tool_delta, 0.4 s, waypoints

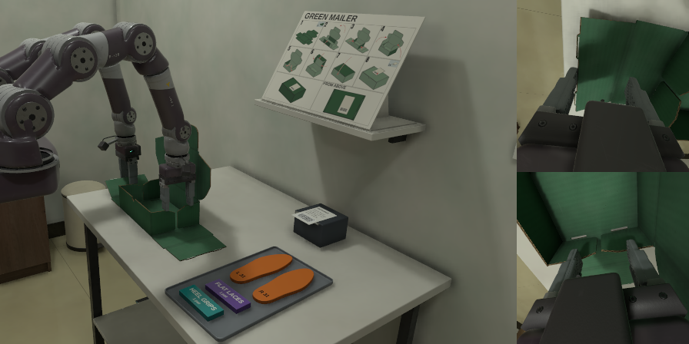R -208 545 1230, 1 100 0, 81 -1 58, 68. L -429 578 1509, 4 100 -2, 60 -4 -80, 72. Base. Camera 632, 2 33 94, 100 -5 0

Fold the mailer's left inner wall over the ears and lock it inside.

R500499510502501499501 L501521484498500500498 B500500500
